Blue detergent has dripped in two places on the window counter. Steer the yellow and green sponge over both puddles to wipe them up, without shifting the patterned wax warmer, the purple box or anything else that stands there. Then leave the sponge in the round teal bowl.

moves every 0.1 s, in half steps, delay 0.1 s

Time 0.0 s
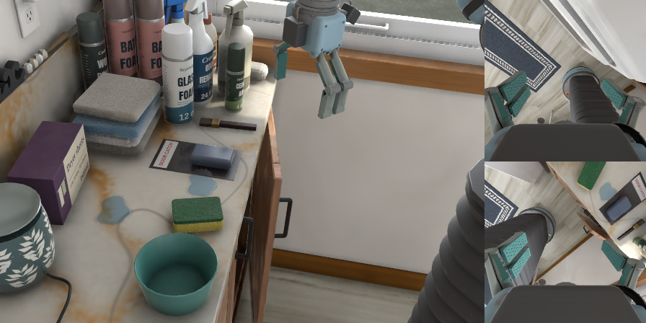C538 R531604432500600500443500582120e566533478 L564631272500600500443500582120e611592304

hold
R496502501
R482514501497502505500
R461534500491504513500
R436556501487508520500
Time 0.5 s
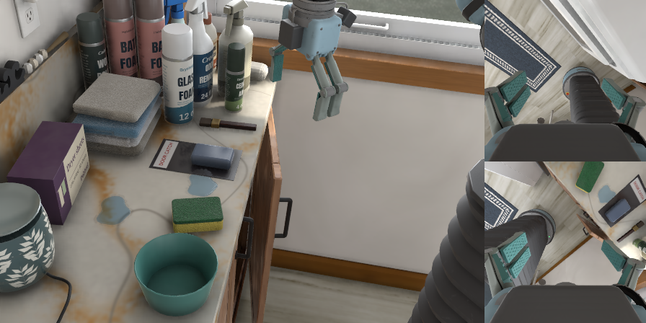C538 R528606432497600498444500583120e565534479 L564631272500600500443500582120e611591304

R419576501482514526500
R413590501479518531500
R413600501480520532500
R426604502480522532500e501636518
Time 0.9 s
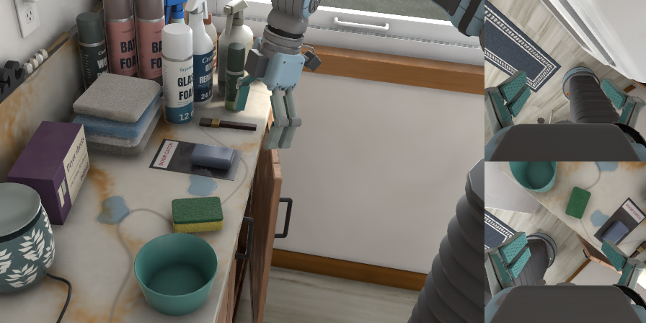C538 R510624432479597485453503588120e561556486 L563631272500600500443500582120e611592304

R440602502481524530500e519650518
R456590500485524527500
R473578501487520522500
R486554502492514517500
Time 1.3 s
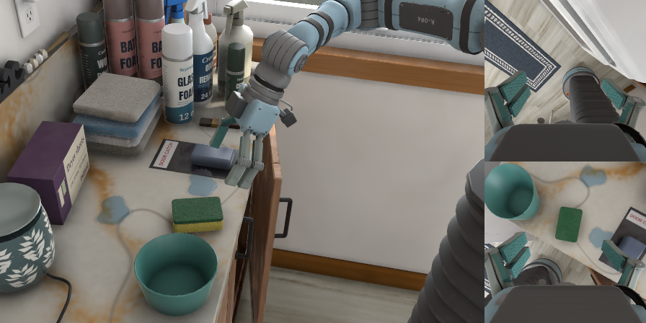C538 R499646433458588479468507594120e564585489 L563631272500600500443500582120e611592304

R494530500496508509500
R498512499
hold
hold
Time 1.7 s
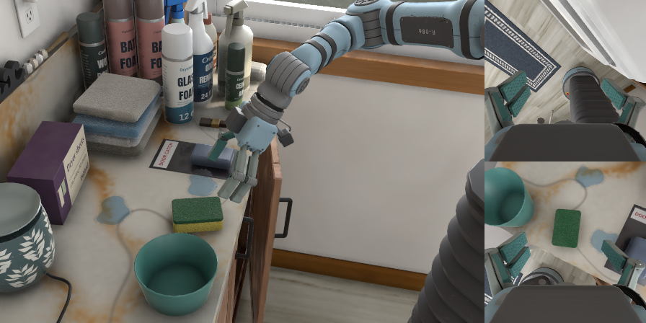C538 R497652433452585479472508596120e567594488 L564631272500600500443500582120e611592304

R500500500501500502487
R499504498501502504500
R497512497500506508476
R492524494502510516500
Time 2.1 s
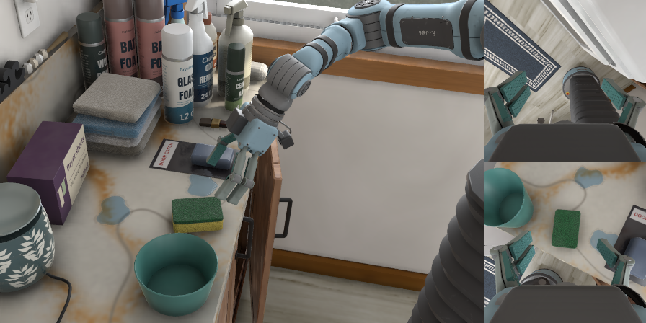C538 R497652433450584480473507596104e567595488 L564631272500600500443500582120e611592304

R489534491504512522500
R485542490504514524500
R485544490503512520500
R488540493
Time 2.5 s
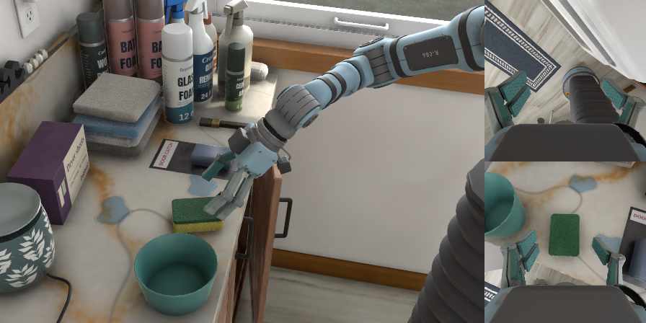C538 R494660431437576487481501598095e573612482 L564631272500600500443500582120e611592304

R491534496502504506500
R493524498
R496516499
hold
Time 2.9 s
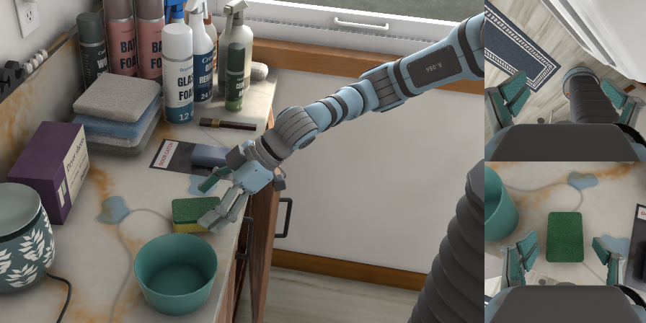C538 R492667430434574489483500599095e577622475 L563631272500600500443500582120e611592304

hold
hold
R500500500500500500460
R500500500500500500460
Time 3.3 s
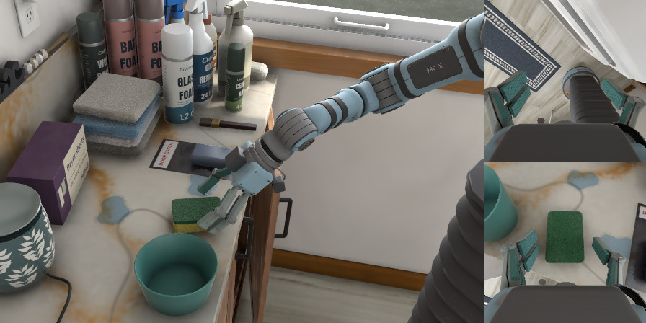C538 R492667431434574489483500599095e577623474 L564631272500600500443500582120e611592304

R500500500500500500460
R500500500500500500463
hold
hold
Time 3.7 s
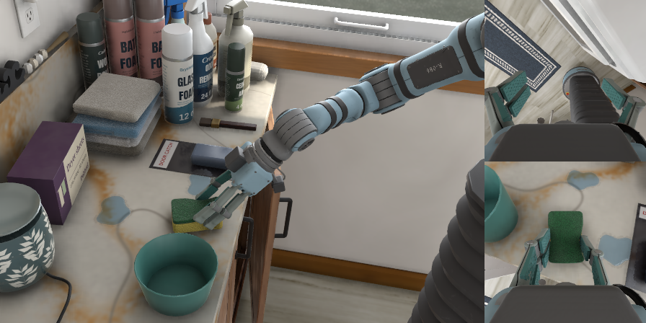C538 R492667430434574489483500599051e577623474 L564631272500600500443500582120e611592304

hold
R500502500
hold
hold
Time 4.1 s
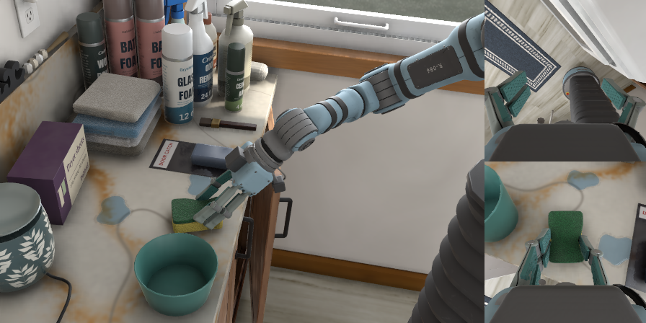C538 R492667430434574489483500599051e577623474 L564631272500600500443500582120e611592304

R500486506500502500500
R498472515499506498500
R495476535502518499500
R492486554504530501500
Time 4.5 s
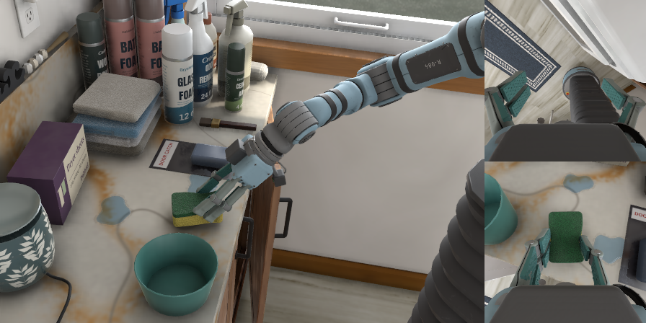C538 R492664433434574491487500599053e576620477 L564631272500600500443500582120e611592304

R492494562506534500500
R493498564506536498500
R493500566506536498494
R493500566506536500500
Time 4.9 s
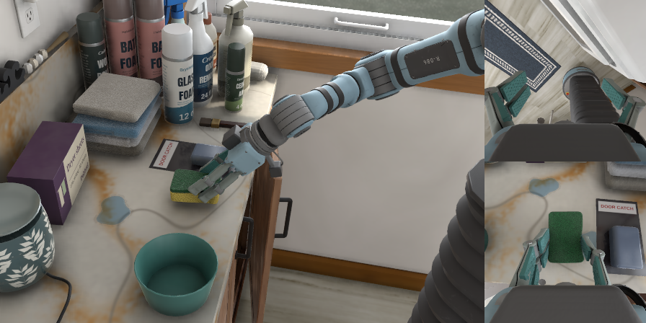C538 R490663446435575511513497599055e574617478 L564631272500600500443500582120e611592304

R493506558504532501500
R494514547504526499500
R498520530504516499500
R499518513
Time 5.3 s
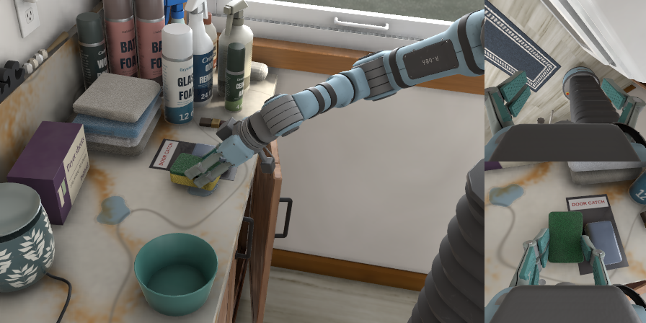C538 R489665458439575526533494594054e573617477 L564631272500600500443500582120e611592304

R501514504
R502510501
hold
R504504501
